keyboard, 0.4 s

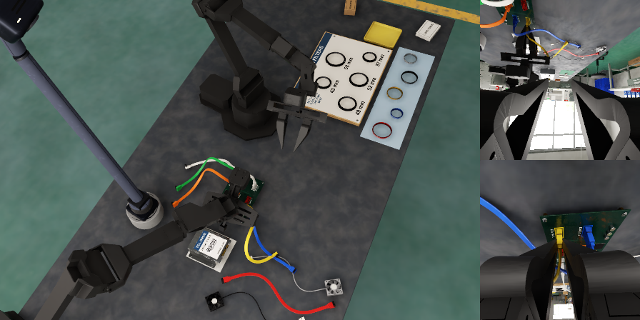R -89 1197 587, 21 88 44, -89 -1 45, 5. L 51 1003 667, -27 58 -77, 94 -1 -34, 29. Camera 1234, -6 85 53, 100 7 0

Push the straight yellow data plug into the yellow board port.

R> a1 z15 L> x1
